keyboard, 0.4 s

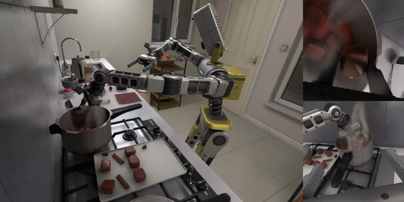R -71 251 920, -59 27 -76, -79 0 62, 110. L -304 403 677, -52 85 7, -54 -39 75, 45. Base. Camera 582, 2 45 89, 100 -6 0

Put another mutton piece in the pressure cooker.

L> f66 x2
